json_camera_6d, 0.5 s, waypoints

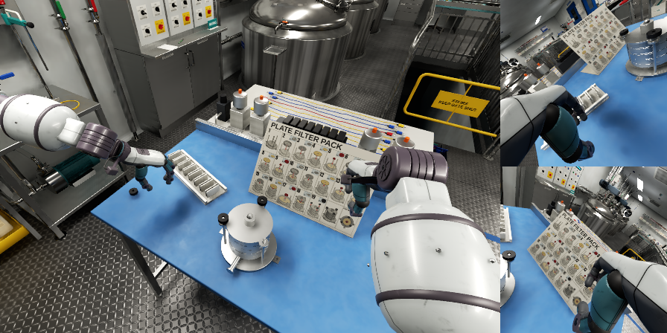R 270 91 674, -1 73 68, 14 -67 73, 20, tips 24 30 133, 25 86 135, 9 54 92. L -329 58 898, -3 72 69, -82 38 -43, 46, tips 21 -25 153, 30 -91 155, 6 -91 154. Base. Camera 773, 2 -73 -68
{"right": {"position": [0.270, 0.091, 0.674], "rotation": [-0.990, -0.107, 0.095, 0.143, -0.672, 0.726], "gripper": 0.020, "thumb": [0.024, 0.030, 0.133], "index": [0.025, 0.086, 0.135], "middle": [0.009, 0.054, 0.092]}, "left": {"position": [-0.329, 0.058, 0.898], "rotation": [0.575, 0.574, -0.583, -0.818, 0.381, -0.432], "gripper": 0.046, "thumb": [0.021, -0.025, 0.153], "index": [0.030, -0.091, 0.155], "middle": [0.006, -0.091, 0.154]}, "base": [0.000, 0.000, 0.000]}

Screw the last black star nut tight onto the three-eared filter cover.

{"right": {"position": [0.270, 0.093, 0.675], "rotation": [-0.990, -0.107, 0.096, 0.143, -0.670, 0.729], "gripper": 0.021, "thumb": [0.024, 0.030, 0.133], "index": [0.025, 0.086, 0.136], "middle": [0.009, 0.054, 0.092]}, "left": {"position": [-0.456, 0.060, 0.949], "rotation": [0.506, 0.597, -0.622, -0.862, 0.326, -0.389], "gripper": 0.046, "thumb": [0.021, -0.024, 0.154], "index": [0.030, -0.092, 0.155], "middle": [0.006, -0.091, 0.154]}, "base": [0.000, 0.000, 0.000]}
